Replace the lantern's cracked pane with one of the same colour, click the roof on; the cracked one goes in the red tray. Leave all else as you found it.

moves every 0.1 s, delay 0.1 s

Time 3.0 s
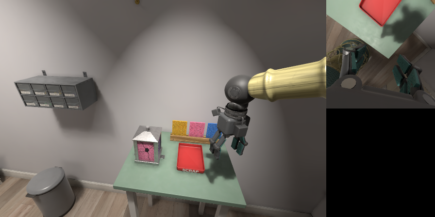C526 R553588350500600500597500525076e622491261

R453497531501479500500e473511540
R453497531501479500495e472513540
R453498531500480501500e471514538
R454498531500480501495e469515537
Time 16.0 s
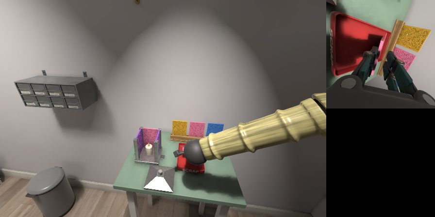C526 R534622386512564576510423563025e610512294

R499516492496500501500
R499518493496500501500e502509506
R499517494496500501500e502510506
R499516494495500501500e500506504
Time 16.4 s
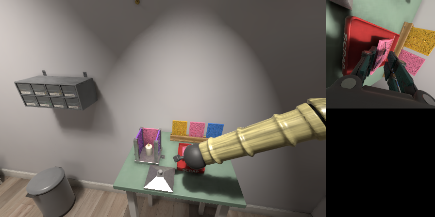C526 R533629383511569572511427568030e610515296

R499510492491500501500e497496499
R498504490486500502500e495489496
R498501490483500502500e494486494
R498501491483500503500
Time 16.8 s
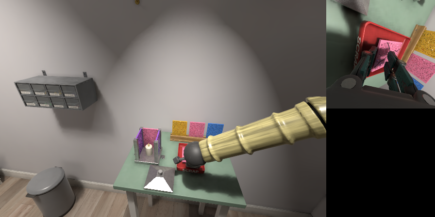C526 R533633379510579560513439578030e609514296

R498500495489500502500
hold
R500500499
hold
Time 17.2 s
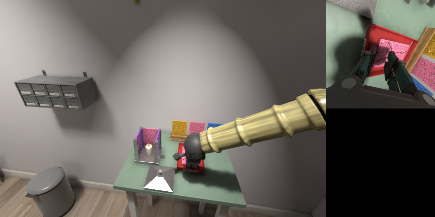C526 R532633378508586550514450585030e607511295

R500499500
R500490500
R500480502499500500500
R503471509493500501500e504490490
R507467519488500502503e509499494
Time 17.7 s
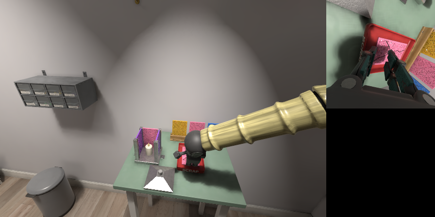C526 R532629378508587549514450586030e607509293

R511468531487499502500e510509500
R513471538489499502500e507515507
R514473542491500502500e502518512
R514475543492500501500e497518515
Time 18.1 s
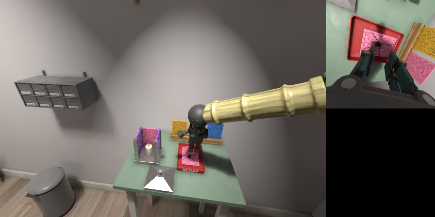C526 R537615390505594534514466593033e610511293

R515477544493500501500e492519518
R515478544494500501500e488518519
R515479545493499501500e484521522
R514481545492499501500e477523526
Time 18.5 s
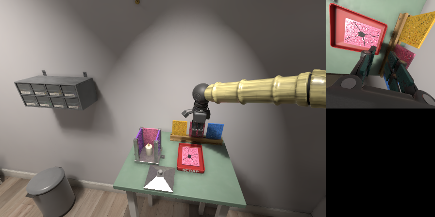C526 R542606406503597524515476596033e608520300

R514488543490500501500e470528530
R512495538488500501500e463532532
R508503524490500500500e469527525
R503508510494500500500
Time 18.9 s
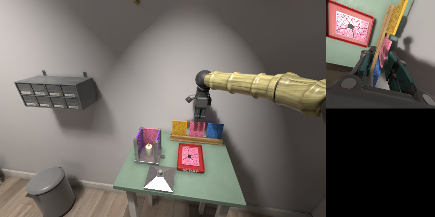C526 R549599427500600506514494599033e595532313

R501505502497500500500
hold
hold
hold
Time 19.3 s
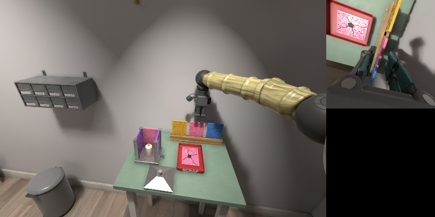C526 R550601430499600500514501599033e590537317

R499512500501501499500
R498524501501503499485
R498527501500502500500
R499521501
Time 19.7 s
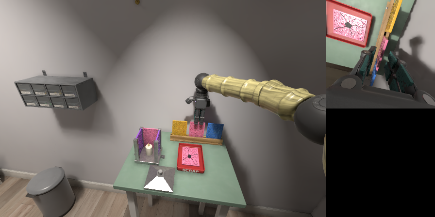C526 R550606430500600500516500599033e590538317

R500511499
R499504499
hold
R500499500500500500482
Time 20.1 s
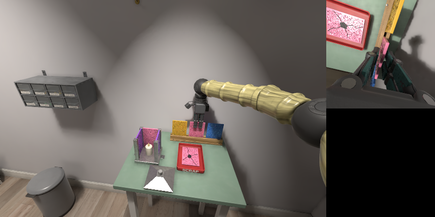C526 R549612430500600500516500599018e591541318

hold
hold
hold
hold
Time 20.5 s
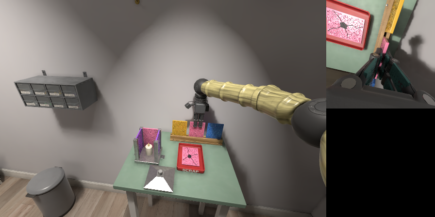C526 R549612430500600500516500599005e591541318

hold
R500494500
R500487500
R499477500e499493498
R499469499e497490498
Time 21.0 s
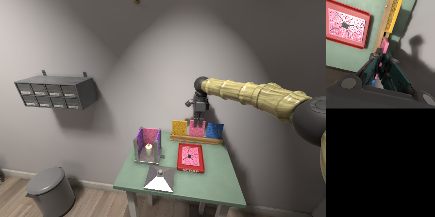C526 R549608430500600500516500599006e590539318

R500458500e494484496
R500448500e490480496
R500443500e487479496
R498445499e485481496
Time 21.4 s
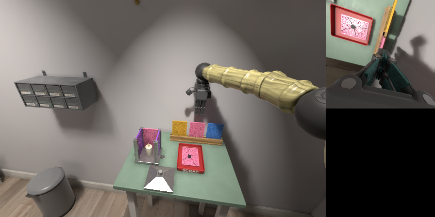C526 R549589430500600500516500599000e588533316

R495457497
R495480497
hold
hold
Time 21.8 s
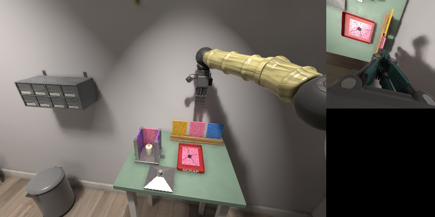C526 R548574429500600500516500599000e584526315

hold
hold
R500508500500500500534
R501518501
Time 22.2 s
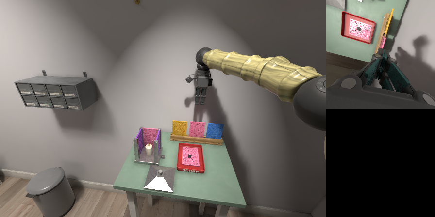C526 R548575429500600500516500599000e584527315

R502530501
R502538500
R501542500e511517504
R502540501e510518504
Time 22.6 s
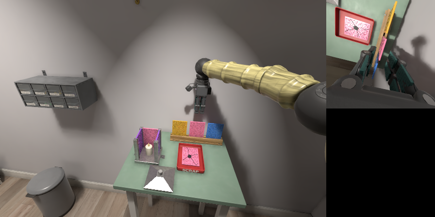C526 R549589430500600500516500599034e586530316

R502530501e507514503
R501519500
R499509499
hold
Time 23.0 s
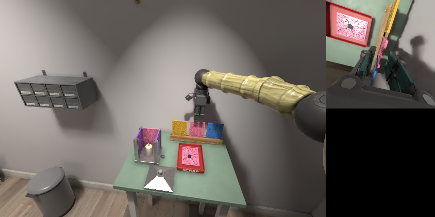C526 R549600430500600500516500599034e589536317

hold
R500499500
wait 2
R501512501
R502524502500499500489
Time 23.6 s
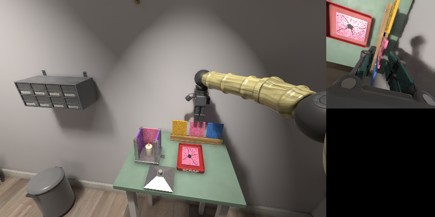C526 R549601430500600500516500599034e589536317

R502527501
R501521500
R500512499
hold
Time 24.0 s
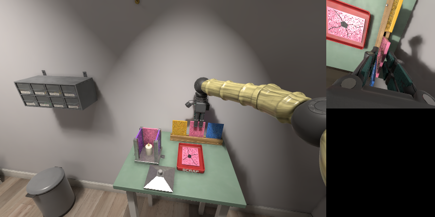C526 R550611431500600500515500599023e590540318

hold
R500499500500500500477
hold
hold
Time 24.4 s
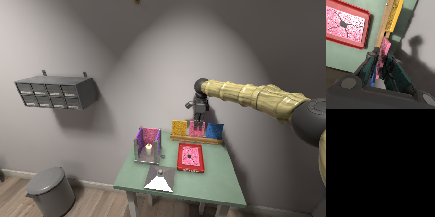C526 R550611431500600500515500599007e590541318

R499500500
hold
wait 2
R500494500
R500487500e500497499
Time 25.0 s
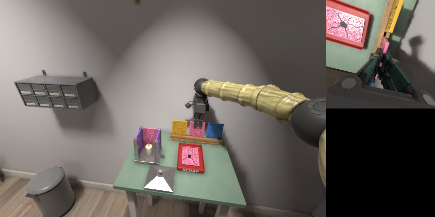C526 R550611431500600500515500599005e590541318

R500477500e499493498
R500469500e497489497
R500456500e493483496
R500448499e490480496
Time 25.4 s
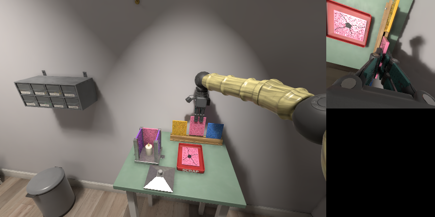C526 R550601431500600500515500599005e590538317

R500443499e487479496
R498443499e485480497
R491447495
R481454489
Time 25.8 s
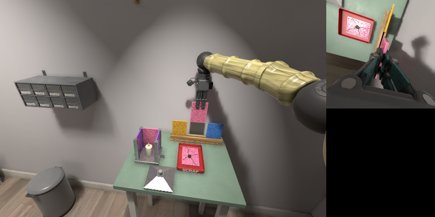C526 R550579430500600500515500599005e585529315

R468469481
R458485474e500479489
R454495471e502482489
R453498470e499483490
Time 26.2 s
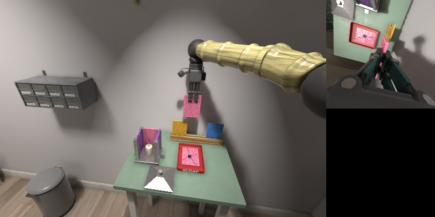C526 R537566423500600500515499599005e582519312

R451500470e495485492
R451500470e493486493
R452500471e491487494
R452500470e488487494
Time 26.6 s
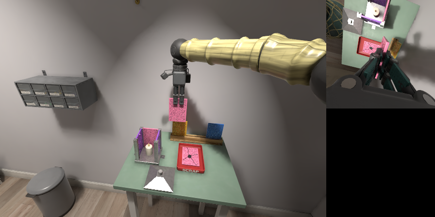C526 R517565410500600500515500599005e580512308

R452500470e486488495
R451500470e484488496
R453500471e483489497
R453502471e482490497
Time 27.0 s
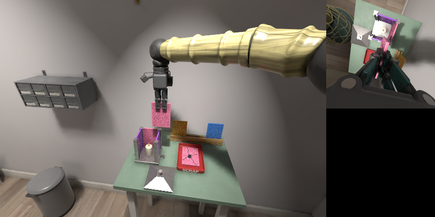C526 R493565395500600500515500599005e574506305

R459511475e484495499
R469519481e488500502
R483521490e495504503
R495515497e500504503
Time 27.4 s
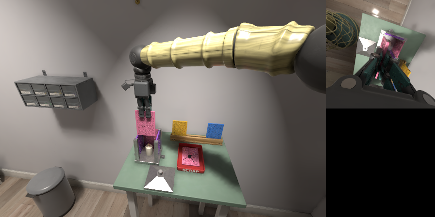C526 R477571385500600500515500599005e567503305

R500508499e502503502
hold
hold
hold
R501503501
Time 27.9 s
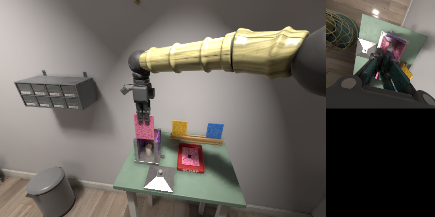C526 R477574385500600500515500599005e567504306

R502506501
R502506501
R501504500
R500504499
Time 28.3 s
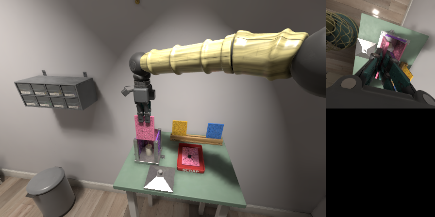C526 R478576385500600500515500599005e567505306

R500506499
hold
hold
hold
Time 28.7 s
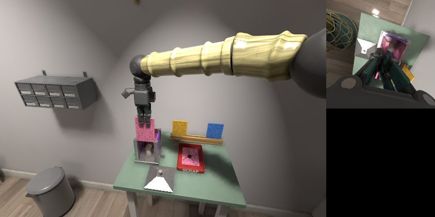C526 R478579385500600500515500599005e567505306

R500510500
R500521500
R499532500e502512508
R499537499e502515509
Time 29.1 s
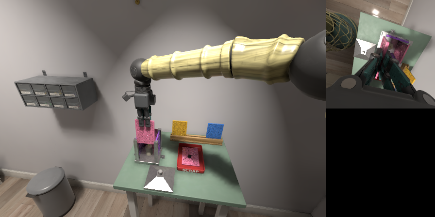C526 R478583385500600500515500599005e567507307

R499542499e501515509
R500541499e500514509
R500533500e500512508
R500527499e500511506
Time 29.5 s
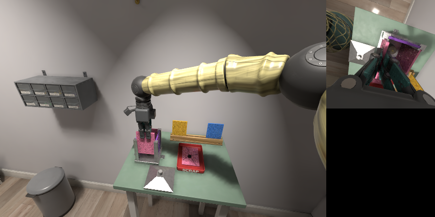C526 R477600385500600499515501599005e568513311

R500517500e500507504
R500511500e500504502
R500505500e500502501
Re500501500
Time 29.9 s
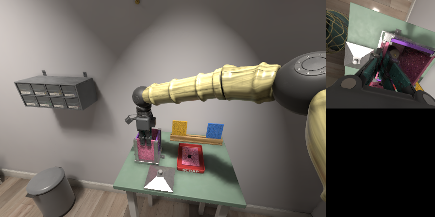C526 R477609385500600500515500599005e567517314

hold
hold
R500500500501500500514
hold
R500500499500500500500
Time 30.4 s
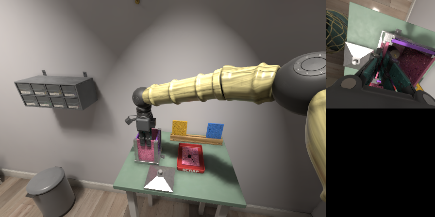C526 R477609385500600500515500599005e567517314

hold
hold
hold
R500494500
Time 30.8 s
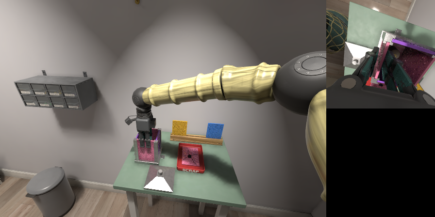C526 R477609385500600500515500599020e567517313

R500487500
R500478500
R501472498500500500506e503490494
R509468488e513484488
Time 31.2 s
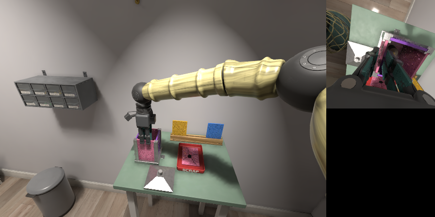C526 R477603385500600500515500599020e567514312

R518471476500500500510e523479482
R525490466e531482480
R528511461500500500504e534488482
R527530463e531496487
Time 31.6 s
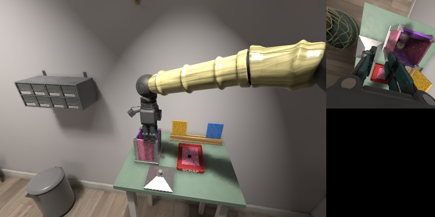C526 R486595374500600501515499599033e576506305

R523539469499500500504e524502493
R516546478e514509502
R510547486e506513507
R505539493e501513509
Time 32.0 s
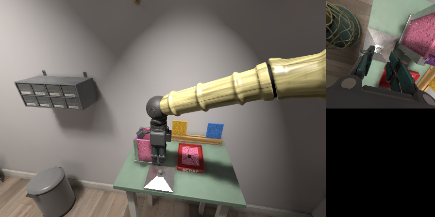C526 R494613362500600500515500599039e587507302

R502526497e499510507
R500512498e499505504
hold
hold
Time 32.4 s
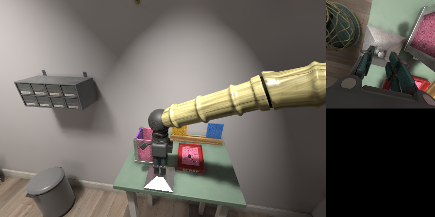C526 R495622360500600500515500599039e587511305

hold
R500508501
R500516501500500500488
R500518501
R500514500
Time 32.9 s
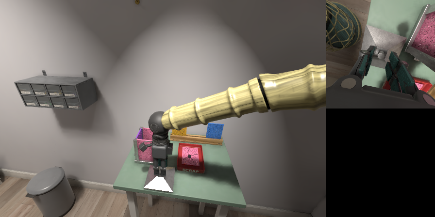C526 R495626361500600500515500599034e586512306

R500508499
hold
hold
R500500500500500500473
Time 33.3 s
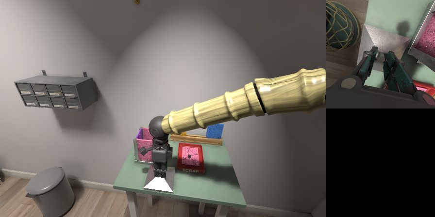C526 R495630361500600500515500599027e586514307

hold
hold
hold
hold
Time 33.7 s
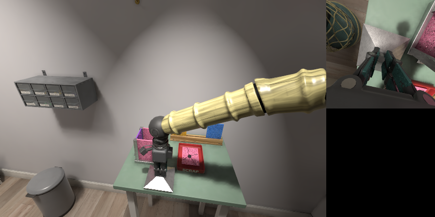C526 R495630361500600500515500599017e586514307

hold
R500494500
R500486500e503495496
R500471500e506490491
R500458500e506484487
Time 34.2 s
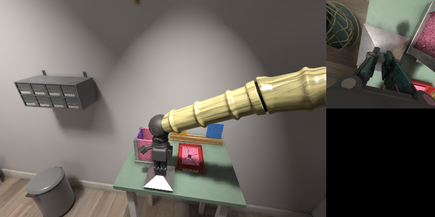C526 R495627361500600500515500599017e586513306

R500450500e506480484
R499447500e505480484
R500446500e505481483
R499447502e503483485
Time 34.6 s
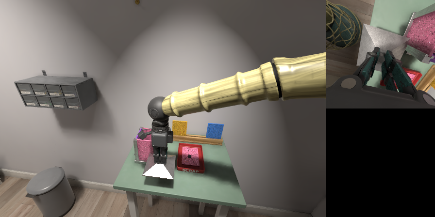C526 R495607361500600500515500599017e589505300

R495451511e495488492
R490457522e486494500
R484474535e477504512
R480489545e469513522
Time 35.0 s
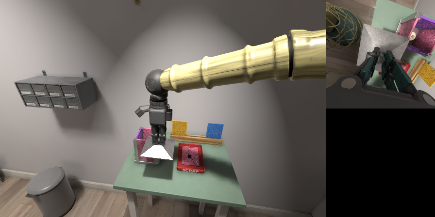C526 R493585366500600500515500599017e587499296

R478498550e464518526
R478503549e463521526
R479509546e464524525
R482516541e467525523
